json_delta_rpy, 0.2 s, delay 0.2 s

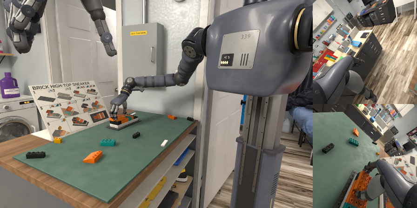R 283 -605 77, 6 -4 -100, 90 43 4, 61, tips 16 7 124, 24 82 125, 7 83 126, -10 41 61, -22 40 55. L 606 53 398, 0 0 -100, -100 0 0, 96, tips 15 12 123, 21 -106 124, 4 -106 125, -13 -107 122, -28 -104 102. Base. Camera 651 353 371, -54 -82 -21, -84 54 2

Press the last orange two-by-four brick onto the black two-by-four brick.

{"right": {"position": {"x": 0.5, "y": -0.3, "z": 1.2}, "rotation": {"roll": 0.3, "pitch": 0.4, "yaw": 0.0}, "thumb": {"thumb_x": -0.5, "thumb_y": -5.2, "thumb_z": 0.0}, "index": {"index_x": 0.2, "index_y": 3.6, "index_z": 0.2}, "middle": {"middle_x": 0.1, "middle_y": 3.4, "middle_z": 0.3}}}
